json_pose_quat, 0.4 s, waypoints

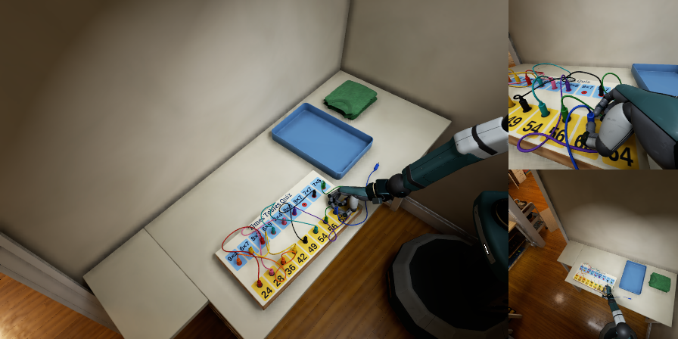R 634 17 57, 47 48 -74, 73 -69 1, 6, tips 18 32 106, 18 63 107, 6 44 70. Base. Camera 761 632 1098, 14 -59 -79, -99 -13 -8
{"arm": {"position": [0.634, 0.017, 0.057], "rotation": [0.137, -0.856, -0.372, -0.333], "gripper": 0.006, "thumb": [0.018, 0.032, 0.106], "index": [0.018, 0.063, 0.107], "middle": [0.006, 0.044, 0.070]}, "base": [0.000, 0.000, 0.000]}

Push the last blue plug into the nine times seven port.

{"arm": {"position": [0.626, -0.014, 0.162], "rotation": [0.101, -0.865, -0.416, -0.262], "gripper": 0.017, "thumb": [0.016, 0.025, 0.106], "index": [0.017, 0.069, 0.107], "middle": [0.006, 0.044, 0.074]}, "base": [0.000, 0.000, -0.001]}
